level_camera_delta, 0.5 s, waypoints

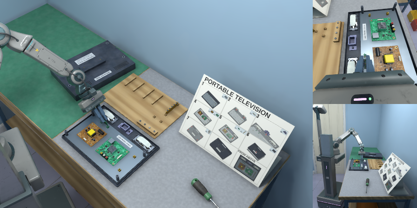R -249 1224 992, 48 77 -42, -66 0 -75, 7. Base. Camera 1286, -1 75 66, 100 1 0

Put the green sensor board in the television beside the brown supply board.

R500502501500500500493
